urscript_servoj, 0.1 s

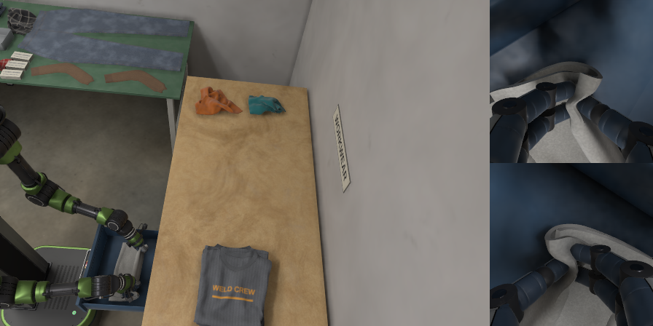R joints -10 -1 87 22 -45 144, 525 -113 698, 11 1 -99, -81 -58 -9, 0, tips 0 -10 145, 12 7 147, -12 5 147. L joints -14 -1 87 17 -43 150, 525 92 699, 11 0 -99, 82 -56 9, 0, tips 0 12 145, 12 -4 146, -12 -4 146. Torso joints 608. Base. Camera 879 -552 2432, 7 57 -82, 99 3 10
servoj([-0.1800, -0.0217, 1.5251, 0.3761, -0.7835, 2.5189]) # right
rq_move(255) # right
set_thumb([0.000, -0.010, 0.145]) # right
set_index([0.012, 0.007, 0.147]) # right
set_middle([-0.012, 0.005, 0.147]) # right
servoj([-0.2419, -0.0127, 1.5182, 0.3039, -0.7592, 2.6205]) # left
rq_move(255) # left
set_thumb([0.000, 0.012, 0.145]) # left
set_index([0.012, -0.004, 0.146]) # left
set_middle([-0.012, -0.004, 0.146]) # left
set_torso([0.608])
set_base([0.000, 0.000, 0.0000])

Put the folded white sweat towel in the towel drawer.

servoj([-0.1791, -0.0141, 1.5177, 0.3780, -0.7847, 2.5162]) # right
rq_move(233) # right
set_thumb([0.000, -0.021, 0.145]) # right
set_index([0.012, 0.021, 0.147]) # right
set_middle([-0.012, 0.021, 0.147]) # right
servoj([-0.2420, -0.0049, 1.5103, 0.3029, -0.7586, 2.6224]) # left
rq_move(231) # left
set_thumb([0.000, 0.022, 0.145]) # left
set_index([0.012, -0.021, 0.146]) # left
set_middle([-0.012, -0.021, 0.146]) # left
set_base([0.000, 0.000, 0.0001])
